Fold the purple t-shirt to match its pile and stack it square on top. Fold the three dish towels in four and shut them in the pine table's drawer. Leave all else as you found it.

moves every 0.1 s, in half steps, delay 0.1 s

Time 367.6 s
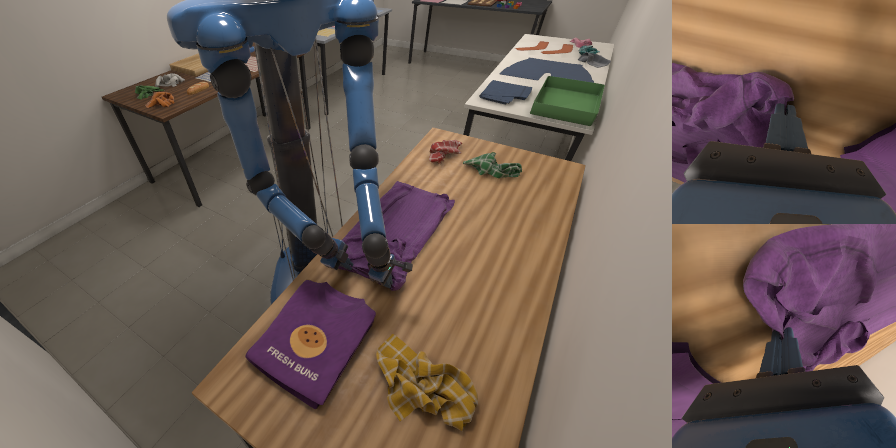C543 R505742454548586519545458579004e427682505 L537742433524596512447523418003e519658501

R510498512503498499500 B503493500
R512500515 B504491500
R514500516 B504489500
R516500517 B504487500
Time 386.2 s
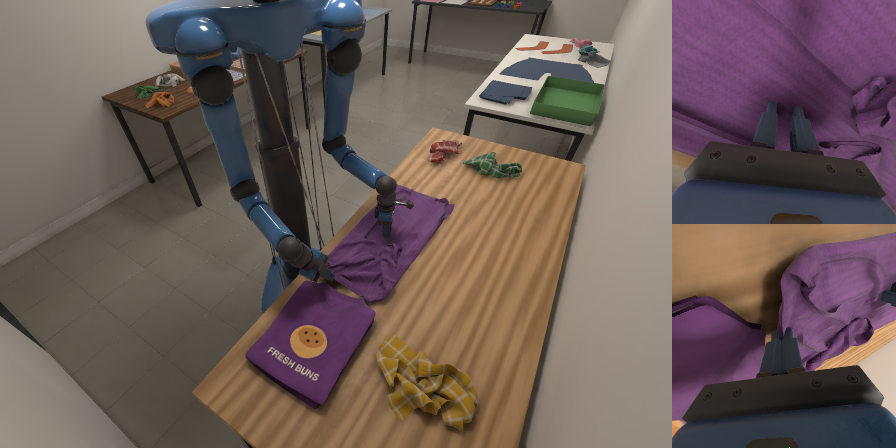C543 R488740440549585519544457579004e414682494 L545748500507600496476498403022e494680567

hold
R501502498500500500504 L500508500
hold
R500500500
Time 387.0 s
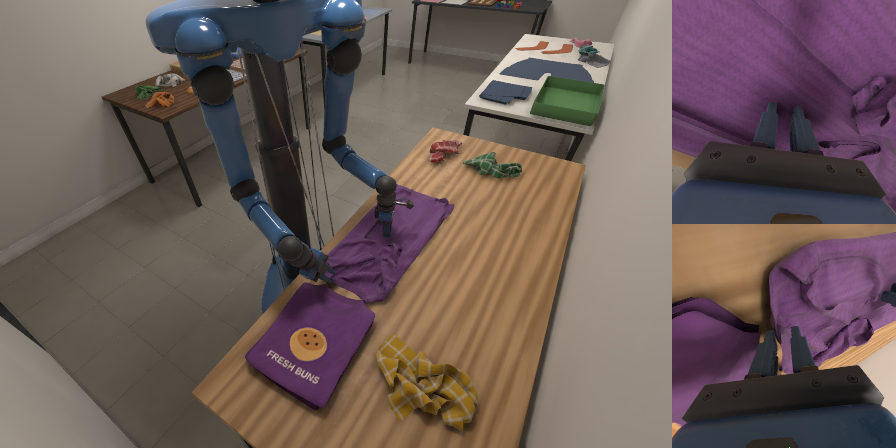C543 R488739440549585519544457579023e414682494 L545748500507600496476498403022e494680567

hold
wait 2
R496490495502500501500 L500488500
R488478494502500501503 L500468500498500499504
R482466491 L500452500
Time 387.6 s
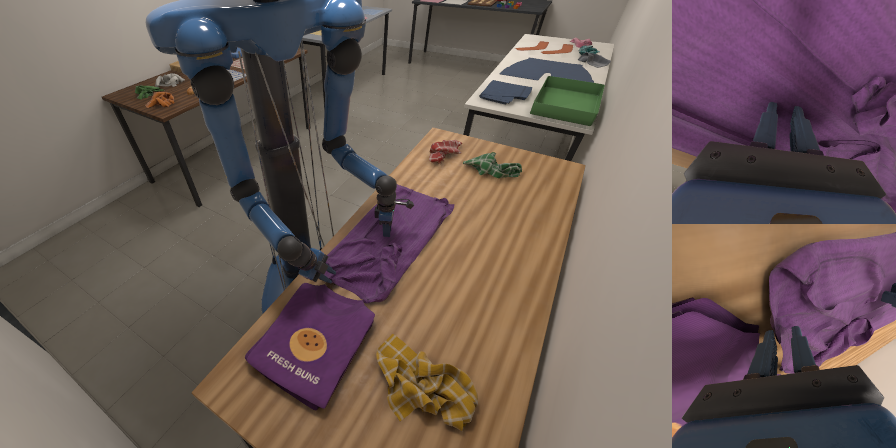C543 R487739440549585519544457579024e414682494 L545747500507600496476498403022e493680567

R480462492499500502504 L499444502499498502506
R481466497500500504500 L500450500499486502500
R487474500498500508500 L500462496499474502503
R488480501497500510500 L501470489499468502500
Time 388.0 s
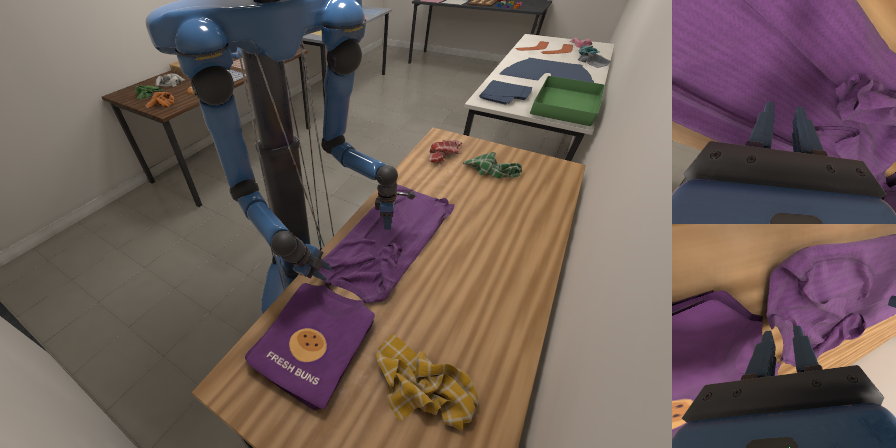C543 R483731438547586519545458579028e414682495 L545736500507600495481496402028e493680567

R488482501497500510503 L503472486498466504503
R489484499497500510500 L503474481498466504500
R488484501496500512500 L501476480500468504500
R488486501496500512500 L502478479499468502500
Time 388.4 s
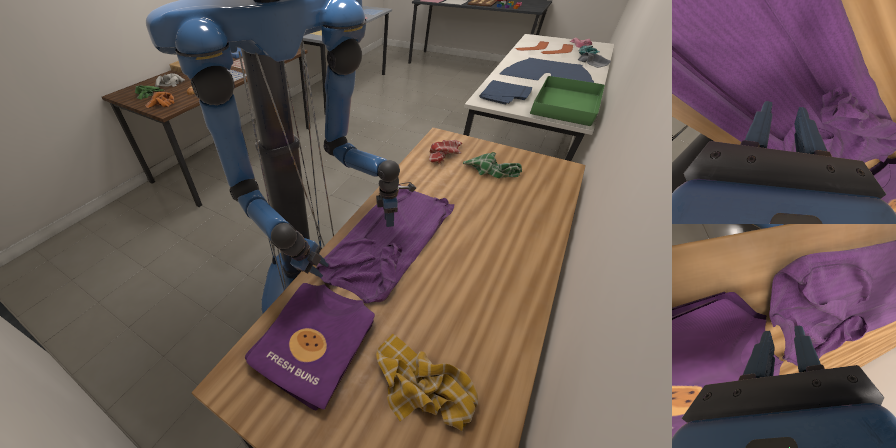C543 R481727438541590517548463580031e414682495 L545729497506600496507495400034e495680565

R490488502497500510503 L503482477499468502505
R492488503497500510500 L501488476498466504500
R493490501497500510500 L501492476498466504500
R493492501497498510500 L502494479501468503500
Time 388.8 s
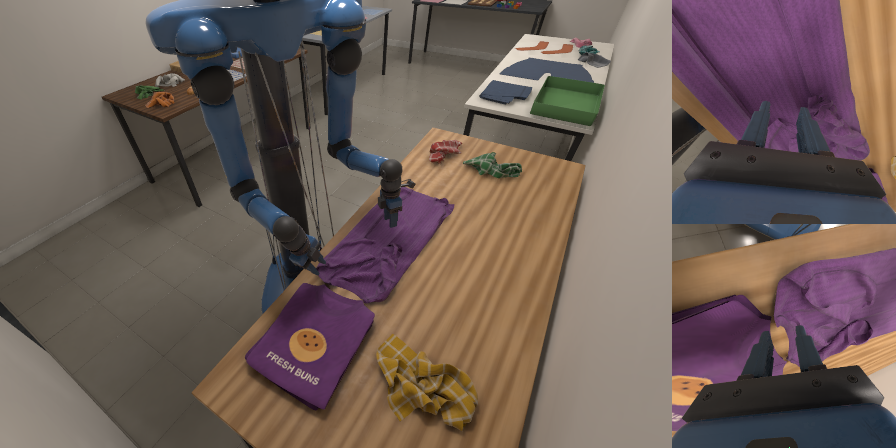C543 R479724438533593514551470581034e414682495 L546725492505600496532495405039e499681560

R492492503498498508503 L501498480501468503504
R494490503498500508500 L501500480499466502500
R494490503496500507500 L499500479499466502500
R495492502497500505500 L499500479500468504500
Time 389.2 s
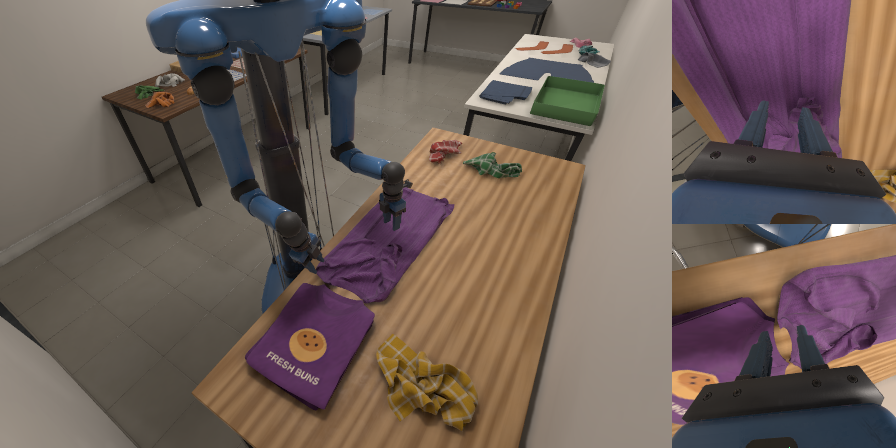C543 R477722439527596513552475581037e415682494 L546725488504600498555495417043e502682556

R495494502497500505503 L499500479500468504504
R496494503497500505500 L500502478499468502500
R495494504498500508500 L500502478499468502500
R495494504498500508500 L499504479501466503500
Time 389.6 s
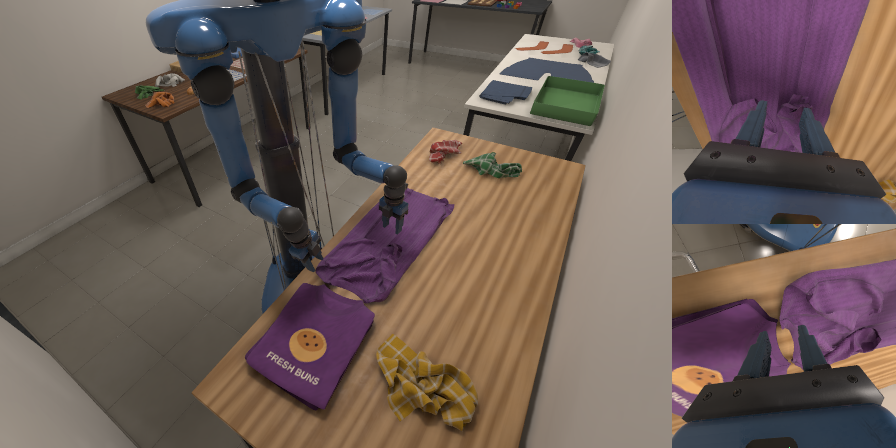C543 R476720439522597510553479582040e415682495 L546725483503600498575497433047e505682551

R496494503497500505504 L499504479501466503504
R496496503497500505500 L499506479501468503500
R497498505497500505500 L500506478499470502500
R498498504497500505500 L499506481499474502500
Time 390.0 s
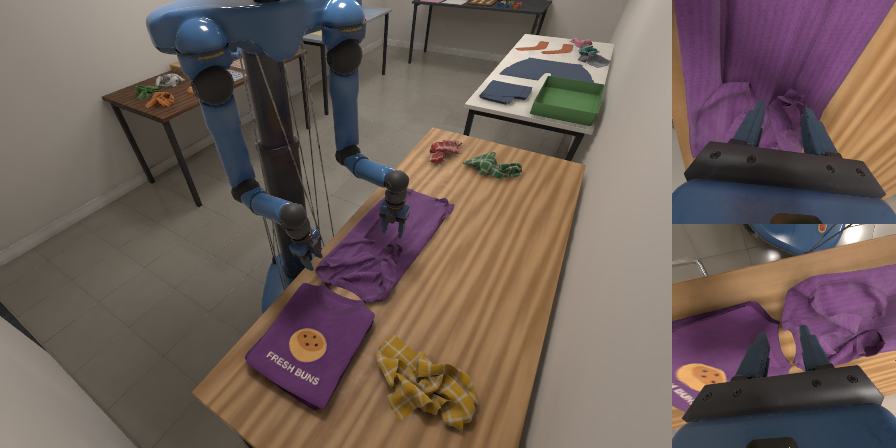C543 R475719440517598509554483582044e415682494 L546726478501600499589499455051e507682547

L499504488499482502500
R499500502499500502500 L500502496500492500500
R499500502
hold
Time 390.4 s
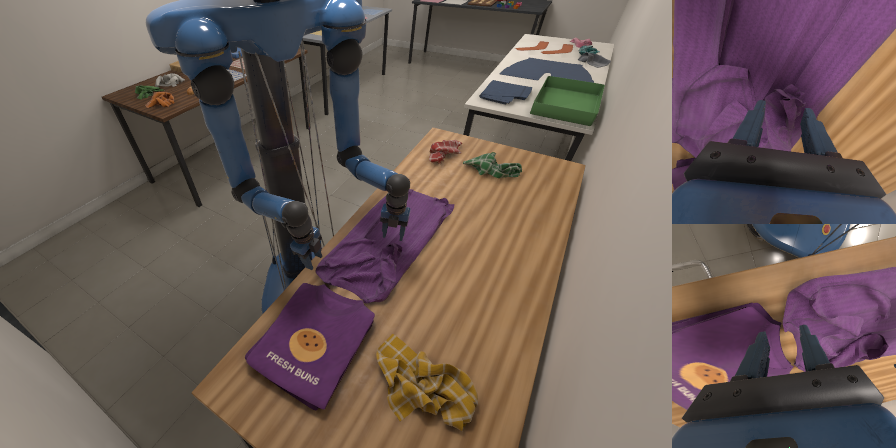C543 R475719441515599507555486583044e415682495 L546727475500600499595499468051e508682545

hold
L499508497
L500516496500500500503
L502522496
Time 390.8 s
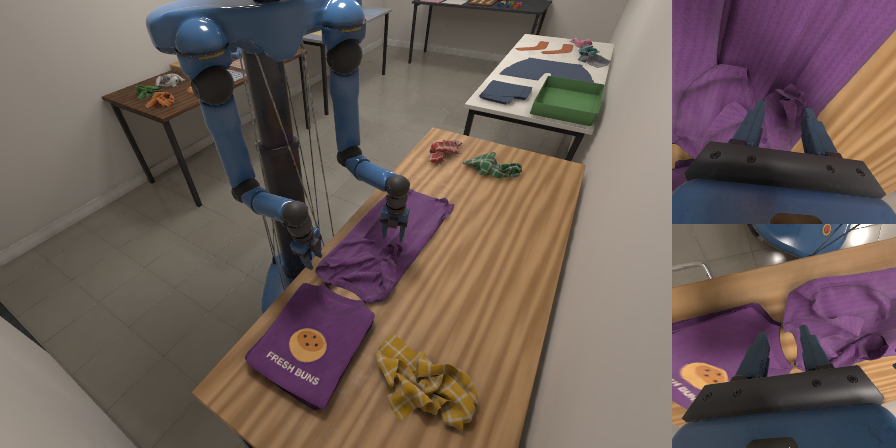C543 R475719441515599507555486583044e415682495 L546728475501600499595499468051e508682545

L502528496
L500532496502500501500
L501532494
L503530495
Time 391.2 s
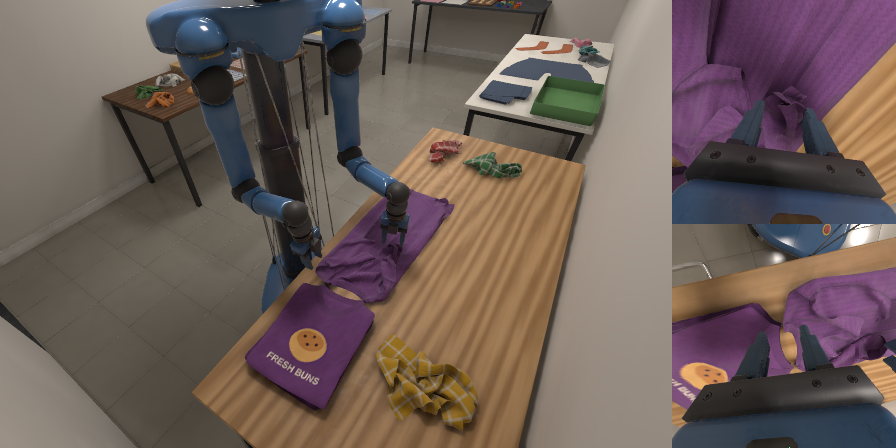C543 R475719441515599507555486583044e415682495 L546735474500600500595500468054e509682544

L503528495
L500522496
L500514496
L501508498
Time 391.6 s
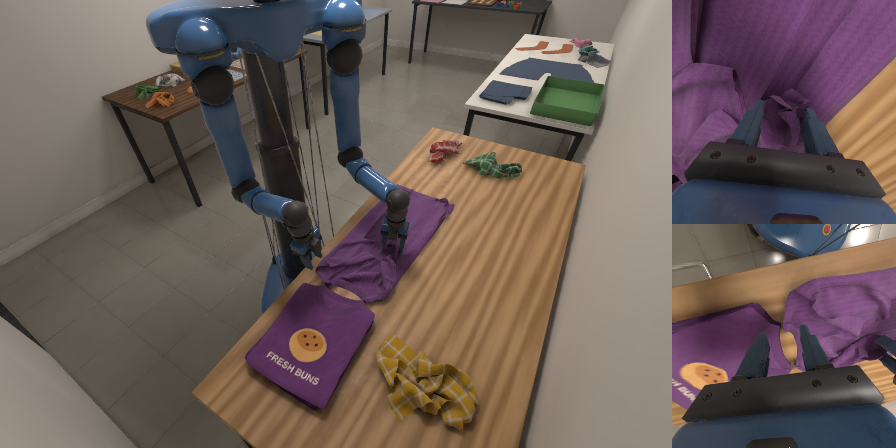C543 R475719441515599507555486583044e415682495 L546741472500600500595500468054e509682543

hold
hold
hold
L500498500499500502490
L500498500499500502490
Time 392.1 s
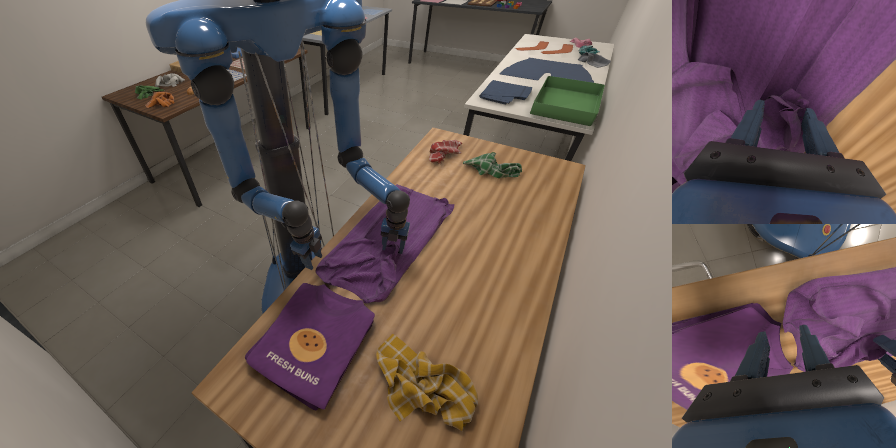C543 R475719441515599507555486583044e415682495 L546741472500600500595500468054e509682543

L500500500500500500490
hold
L500500500500500500503
hold
L500498500500500500490
L500498500500500500490
L500500500500500500490
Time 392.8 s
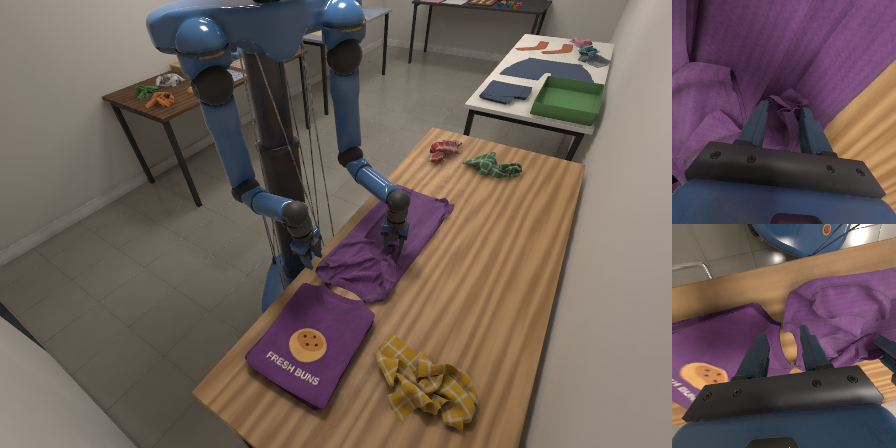C543 R475719441515599507555486583044e415682495 L547741472500600500595500468044e509682543

hold
hold
L500500500500500500503
L500500500500500500492
hold
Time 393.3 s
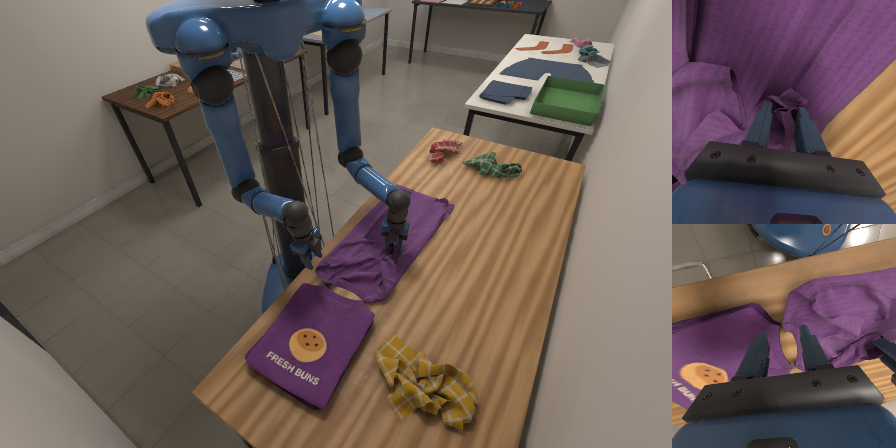C543 R475719441515599507555486583044e415682495 L547741472499600500595500468034e509682543

hold
L499498502500500500490
hold
L500500500
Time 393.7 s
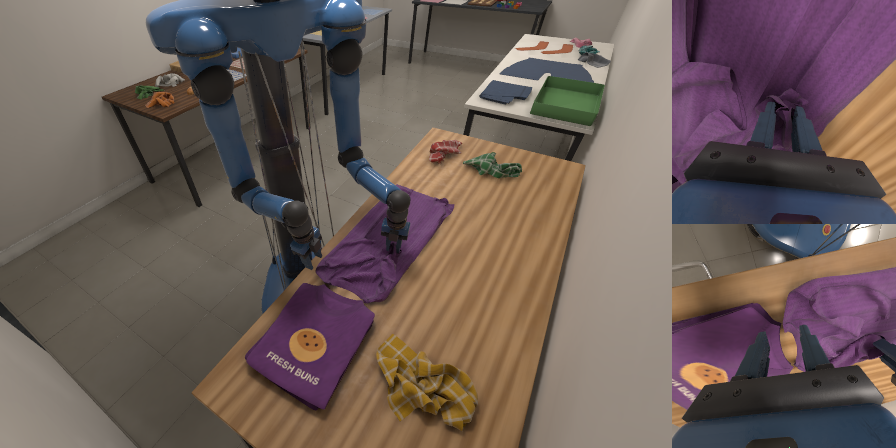C543 R475719441515599507555486583044e415682495 L547741472499600500595500468026e509682543

L500500500500500500490
L500500500500500500490
L500500500500500500490
L500500500500500500490
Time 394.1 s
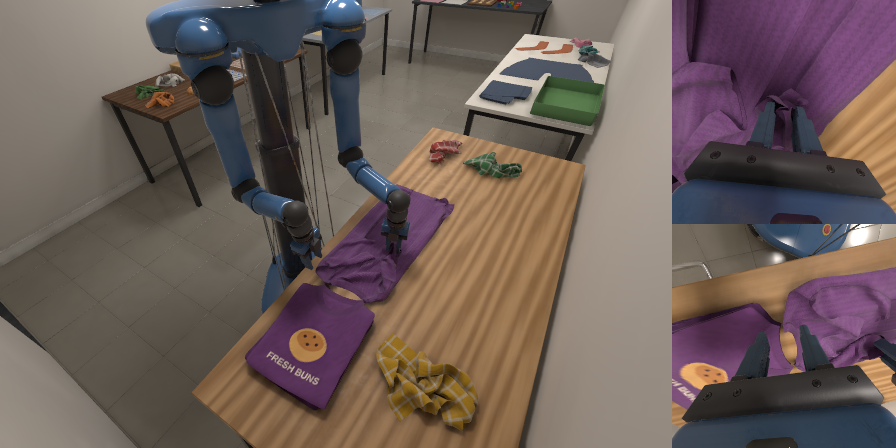C543 R475719441515599507555486583044e415682495 L547741472499600500595501468023e509682543

hold
hold
L500498500500500500491
hold
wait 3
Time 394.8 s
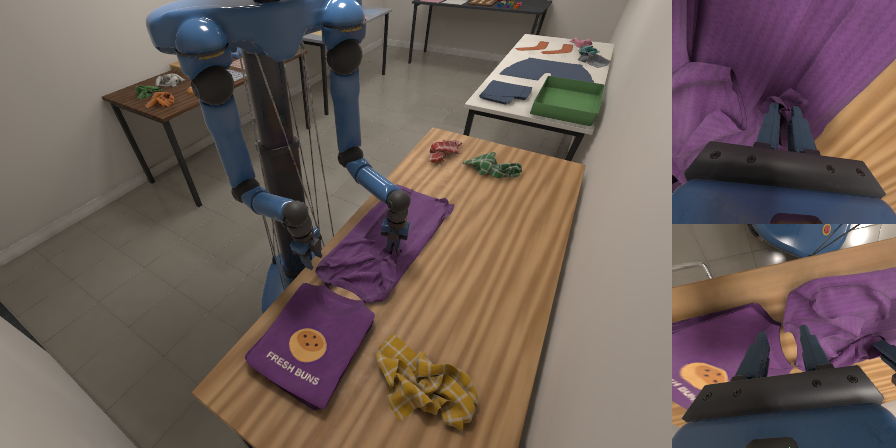C543 R475719441515599507555486583044e415682495 L547741472499600500595500468012e509682543

L500500500500500500503
L500500500500500500495
hold
hold
hold
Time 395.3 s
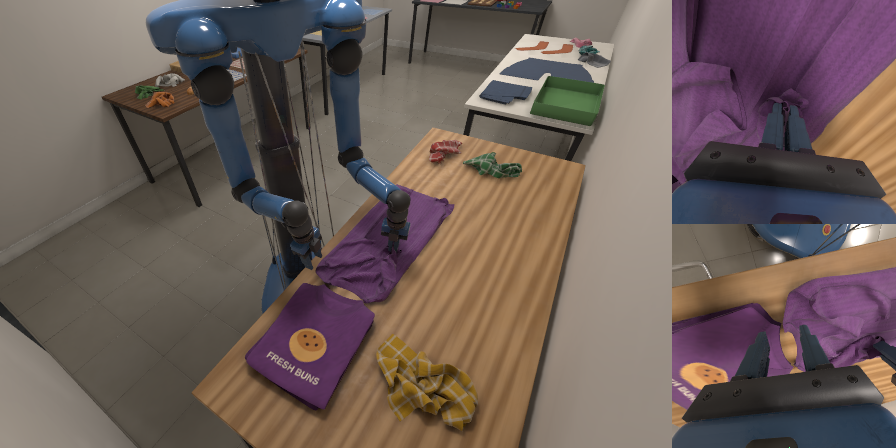C543 R475719441515599507555486583044e415682495 L547741472499600500595501468006e510682543

hold
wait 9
L498488499
L496476498
L497466496
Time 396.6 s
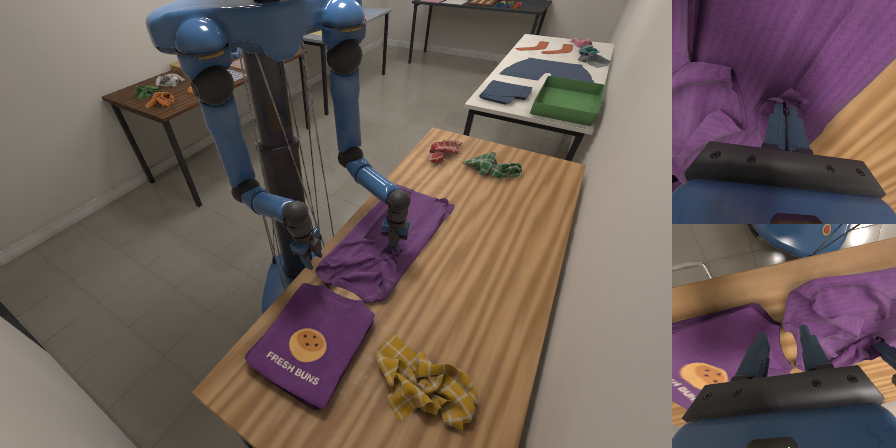C543 R475719441515599507555486583044e415682495 L546739472499600500595501468006e509682543

L496460495
L493458492
L493460492
L494464490501502498500
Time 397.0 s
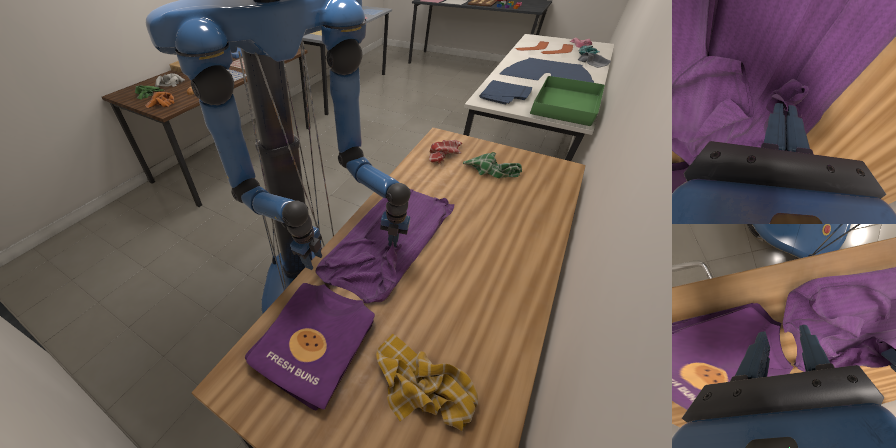C543 R475719441515599507555486583044e415682495 L545732471500600500595500468006e510682542

L490468488499502497500
L485470490497504496500
L482470491496506495500
L475472492497506494500
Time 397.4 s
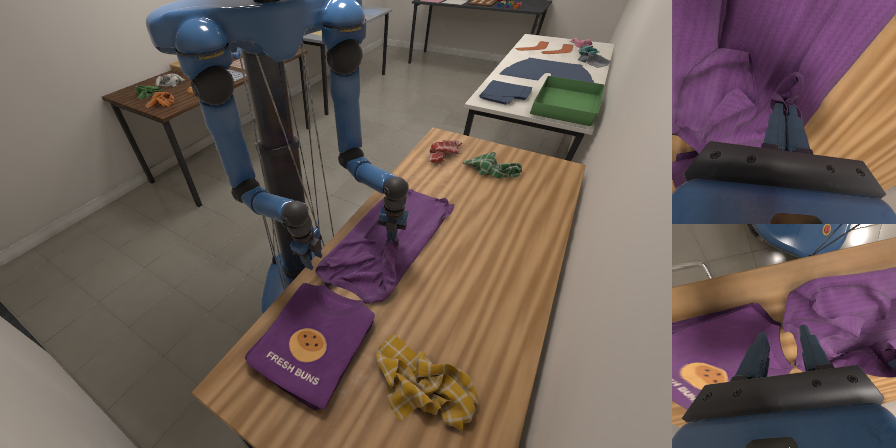C543 R475719441515599507555486583044e415682495 L543723468502600499594498466006e510681541

L470474493497506494500
L463478492497506494500
L463480494497506494500
L469484495497504496500
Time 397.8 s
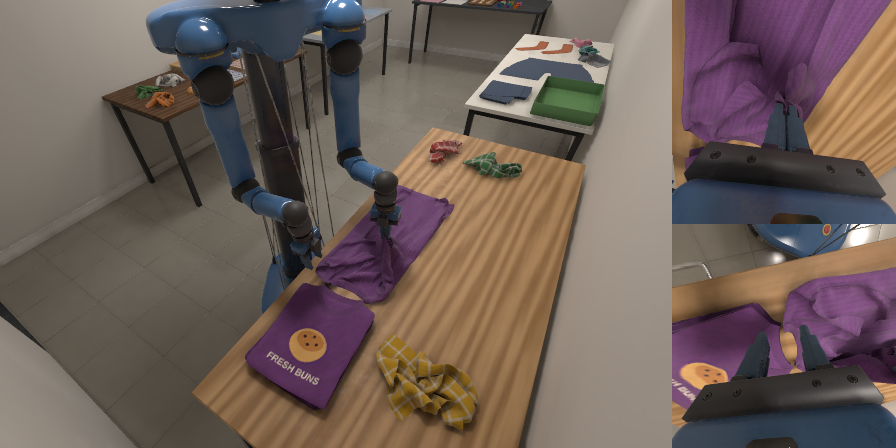C543 R475719441515599507555486583044e415682495 L537719467507600496592492462006e508682542

L477490497498502499500
L488496498
hold
hold
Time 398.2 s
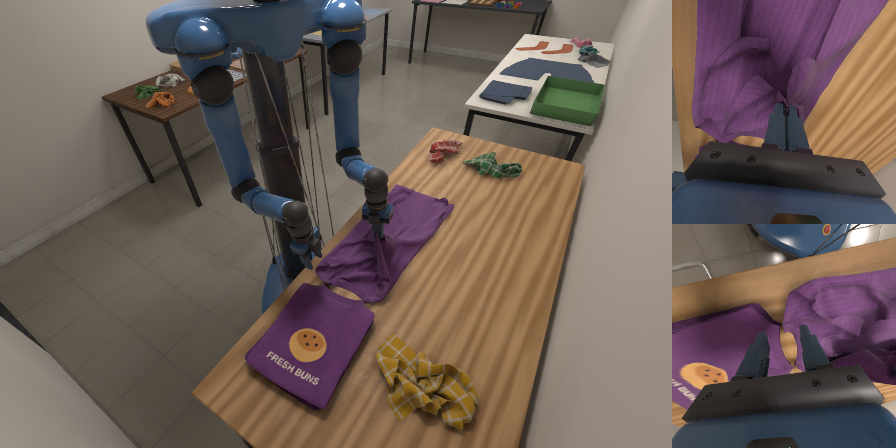C543 R475719441515599507555486583044e415682495 L531716466508599494591490460006e507682543

hold
hold
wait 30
L496506503497502494500
L493514505494502490500
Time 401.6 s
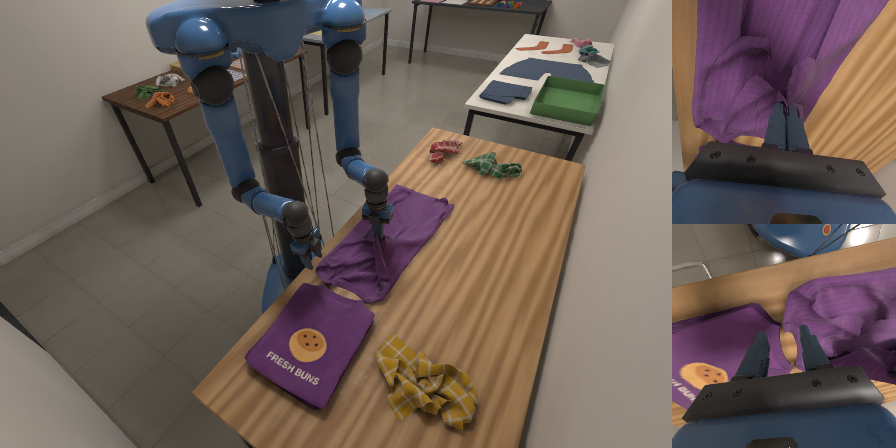C543 R475719441515599507555486583044e415682495 L531716466509599494591489460006e507682544

L489522508491504486500
L489526508489504483500
L489530508487504482500
L489532508487504482500
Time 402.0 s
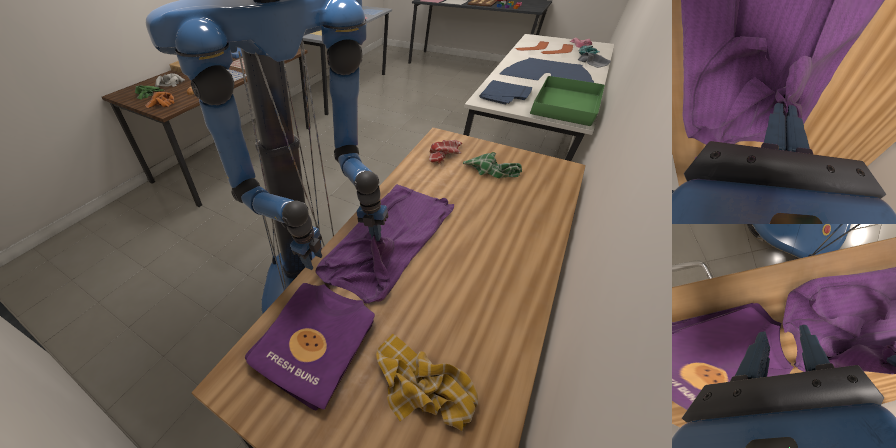C543 R475719441515599507555486583044e415682495 L529722468520597487588476459006e505682554

L489532508489504483500
L489530508490502484500
L491532509490502484500
L491532509490504484500
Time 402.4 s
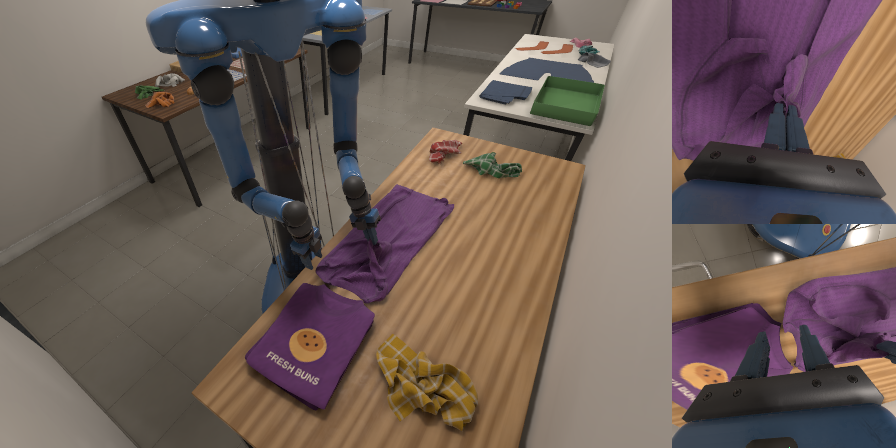C543 R475719441515599507555486583044e415682495 L527728469531593479583463459006e505682561

L492532507490504484500
L493532505490502484500
L495532504492502485500
L495532504493502487500
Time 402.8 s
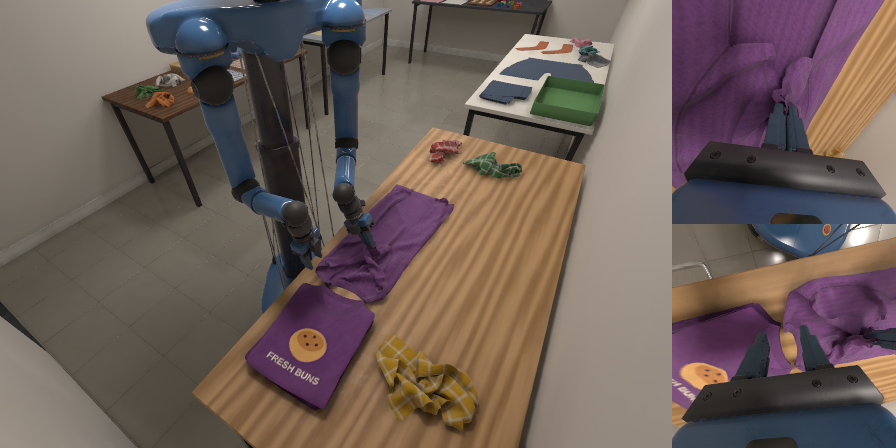C543 R475719441515599507555486583044e415682495 L525735470542586472577449461006e507681567

L496526503494502490500
L499518502495502493500
hold
hold
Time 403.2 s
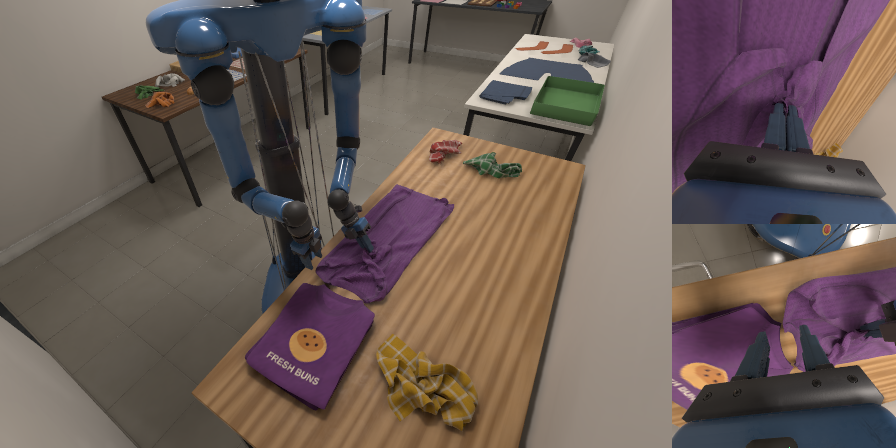C543 R475719441515599507555486583044e415682495 L525741471549581467572441462006e508680568

L500500500
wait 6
L500500500500500500510
L500500500500500500508
hold
hold
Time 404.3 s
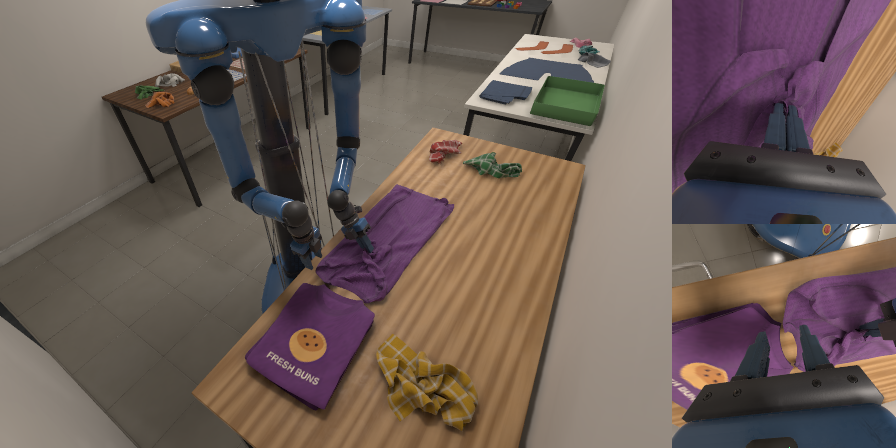C543 R475719441515599507555486583044e415682495 L525742471549581467572441462006e508680568

hold
hold
hold
hold
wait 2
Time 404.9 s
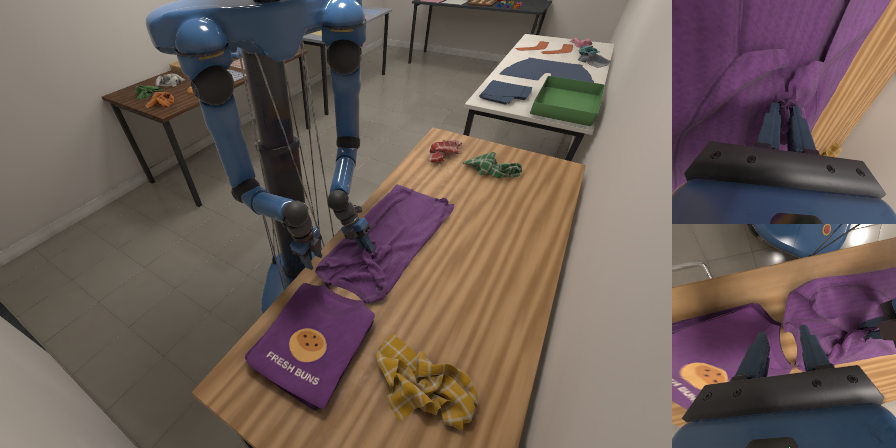C543 R475719441515599507555486583044e415682495 L525742471549581467572441462014e508680568

hold
hold
L500498500500500500508
hold
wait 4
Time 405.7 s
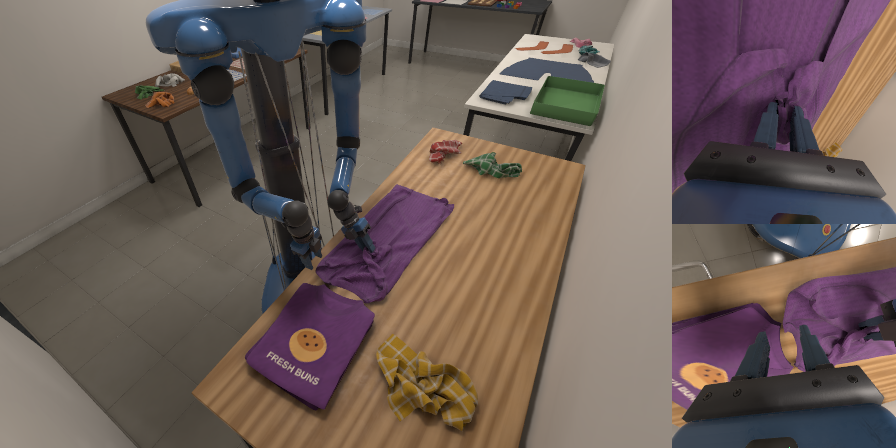C543 R475719441515599507555486583044e415682495 L525741471549581467572441462022e508680568

L500500500500500500506
hold
hold
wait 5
L490488506
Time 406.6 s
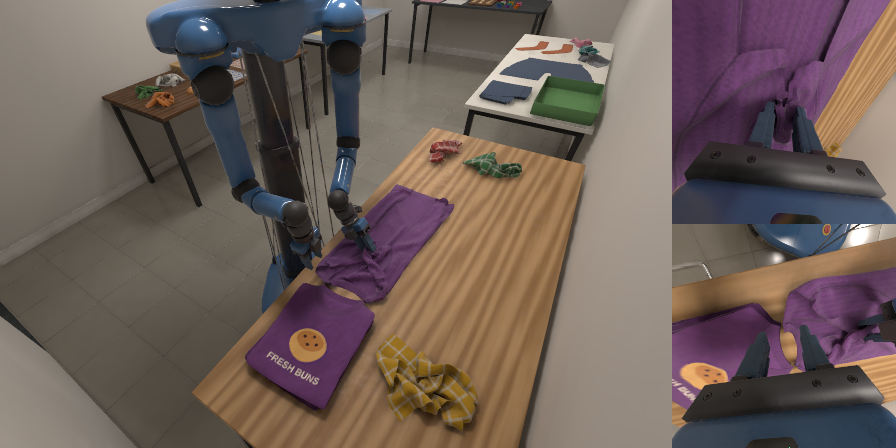C543 R475719441515599507555486583044e415682495 L525742471549581467572441462028e508680568

L480474512500500500503
L477462513504502502500
L482454513507504504506
L489448508512510506500
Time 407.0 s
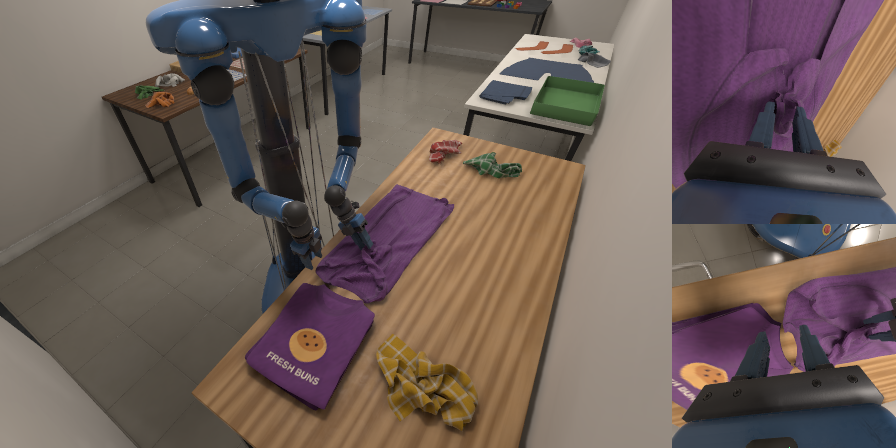C543 R475719441515599507555486583044e415682495 L521736473548581467572442461028e510680570

L498446504518514509500
L504452502521516511500
L504460500520518513504
L508470497518522509500
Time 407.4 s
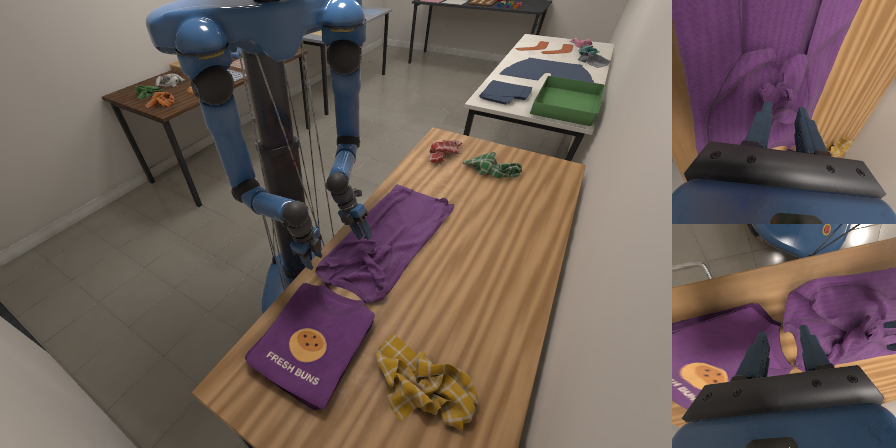C543 R475719441515599507555486583044e415682495 L520725474539588474571453448034e508680569

L511478497514524503500
L516480495513526500500
L521482491513528500503
L524484488512526502500
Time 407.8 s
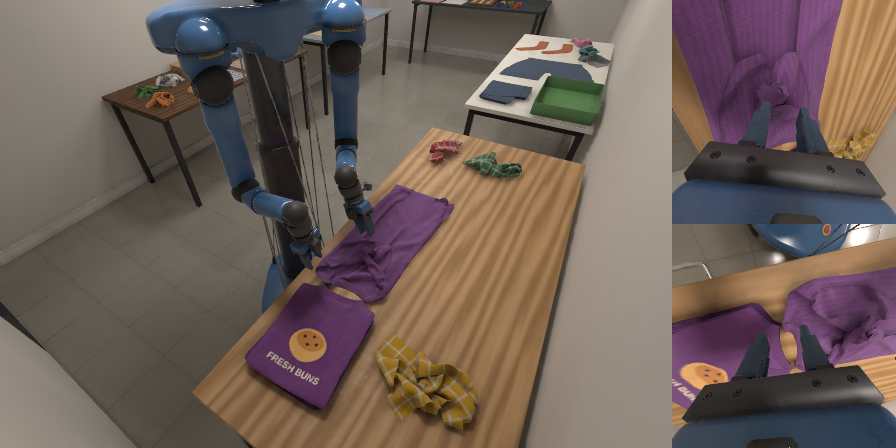C543 R475719441515599507555486583044e415682495 L523719474531593478561463430038e506681565

L527486487512526502500
L532488483512526502500
L534490482513526500503
L538490479513528500500
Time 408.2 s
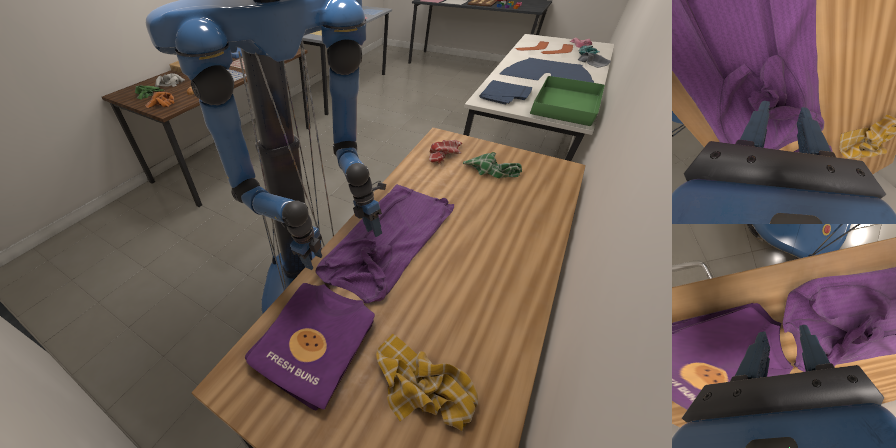C543 R475719441515599507555486583044e415682495 L529716471525595482546472416041e505682558

L540494480512526502500
L533496484509520500500
L524498488506514501500
hold
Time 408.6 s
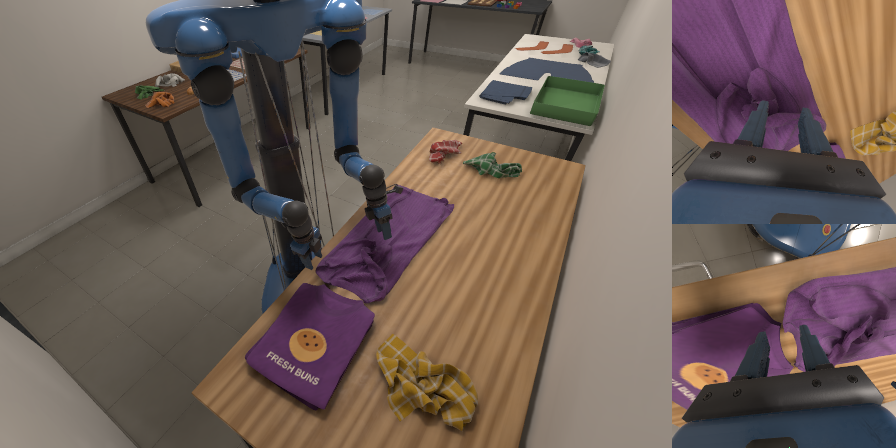C543 R475719441515599507555486583044e415682495 L537715466521597486529480406044e506682549

L503500499
hold
hold
L492500503500494500500
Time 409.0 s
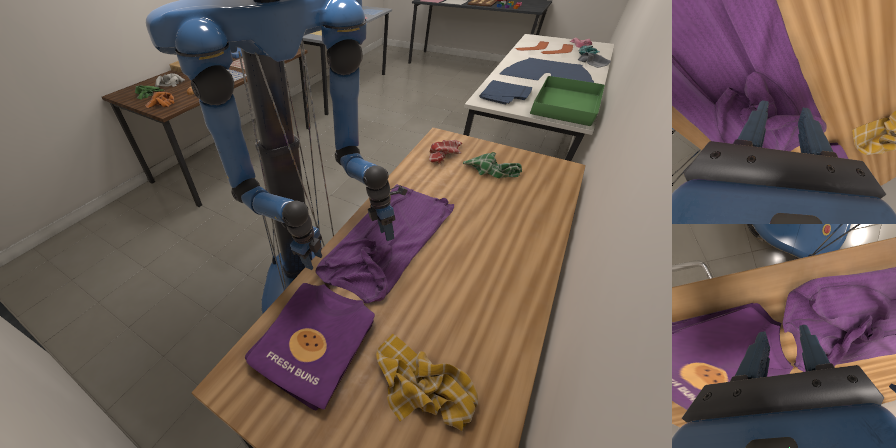C543 R475719441515599507555486583044e415682495 L539715465520597487526481405044e507682547

L485500508499486502500
L477504513499480506500
L472506515498474508500
L473508513499472506500
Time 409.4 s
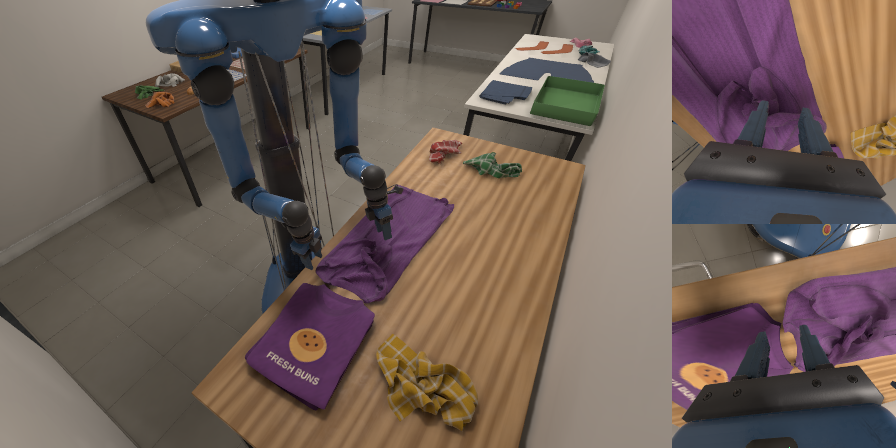C543 R475719441515599507555486583044e415682495 L535716467519598488538482409044e506682549

L473512513499472506497
L473514513498472508500
L475516514496474507500
L476518512496474507500
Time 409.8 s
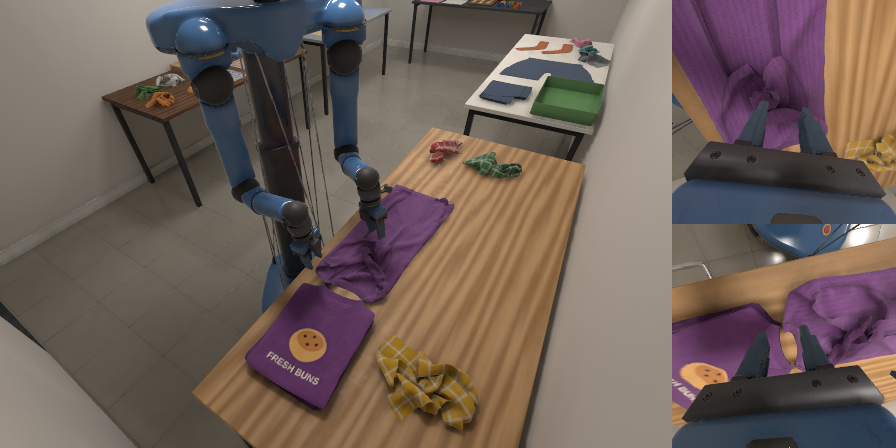C543 R475719441515599507555486583044e415682495 L529718470517598491556483419044e505682551

L477518510498472508500
L478520511499472506500
L478522511499472506500
L478528511500474509500
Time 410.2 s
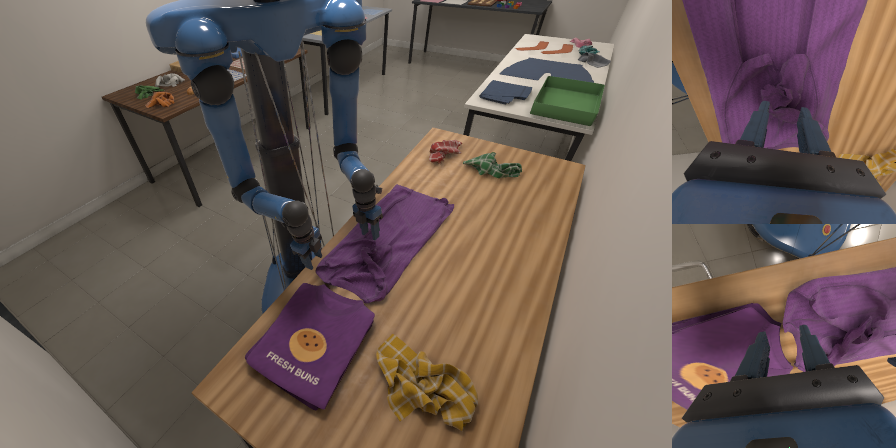C543 R475719441515599507555486583044e415682495 L524722473514599492572485433041e505682554

L478536511503474511500
L484544510504478509500
L491546504501484507500
L496548503500490504500
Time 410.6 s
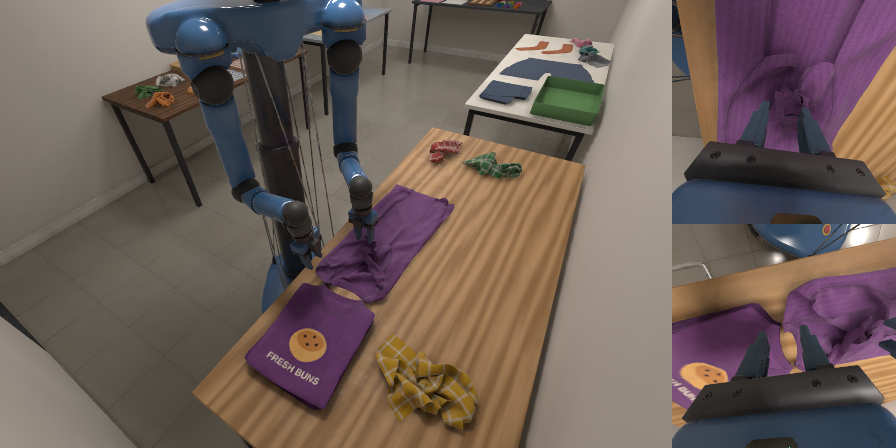C543 R475719441515599507555486583044e415682495 L520730475508600496585491448041e505682556

L499548502
L500538500
L500526500
L498512499
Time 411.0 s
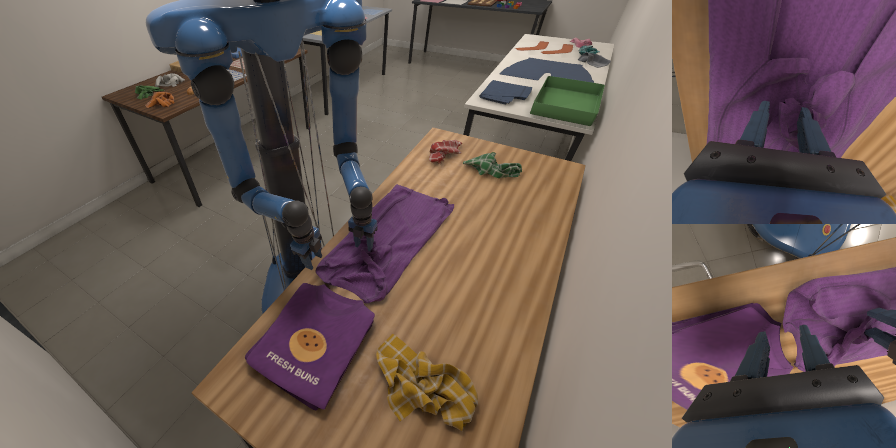C543 R475719441515599507555486583044e415682495 L519740475506600497587493452041e505682556

L500504500
hold
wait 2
L500498500500500500492
hold
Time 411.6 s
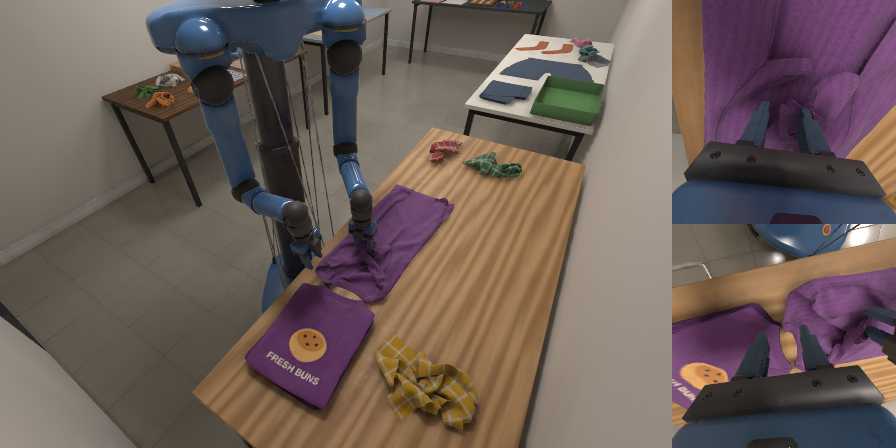C543 R475719441515599507555486583044e415682495 L519742475506600496587493452041e505682556

hold
hold
L498500499500500500494
hold
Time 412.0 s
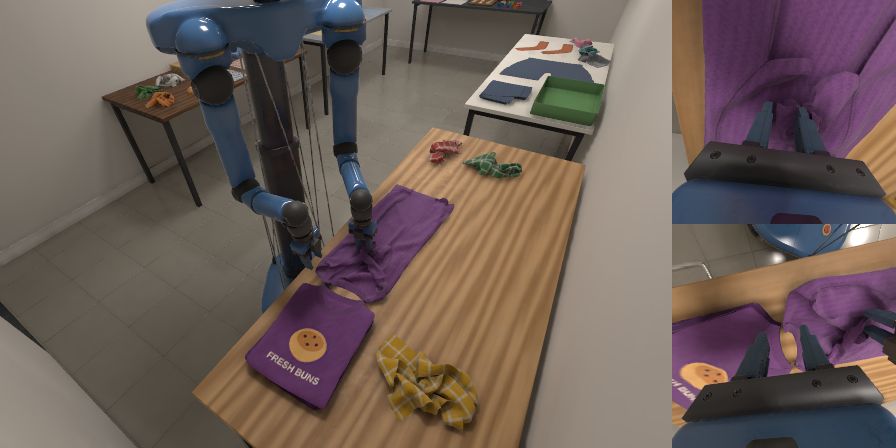C543 R475719441515599507555486583044e415682495 L520742475506600496587493452033e505682556

hold
L502500501500500500493
hold
hold
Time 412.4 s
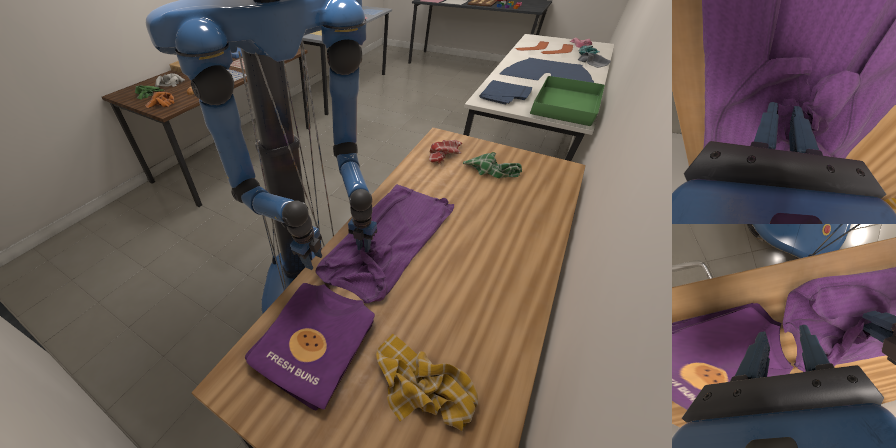C543 R475719441515599507555486583044e415682495 L519742475506600496587493452020e505682556

L499500502500500500490
L497498501500500500490
L498498499500500500504
hold
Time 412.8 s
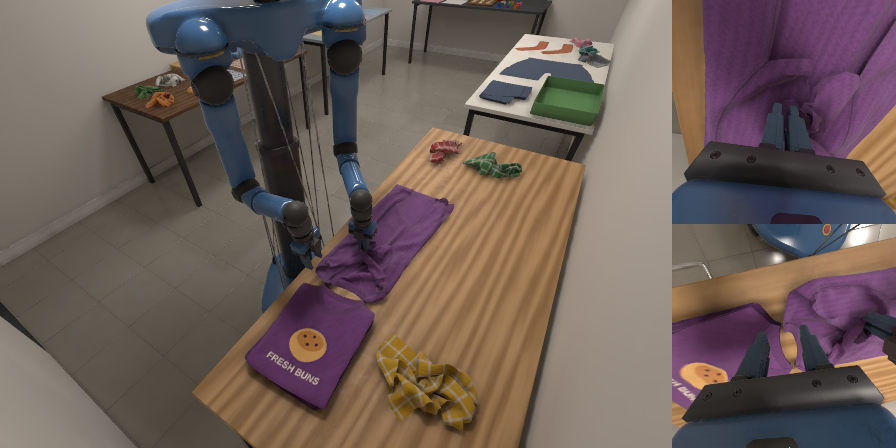C543 R475719441515599507555486583044e415682495 L519742475506600496587493452010e505682557

L500500500500500500497
hold
L500500500500500500493
hold
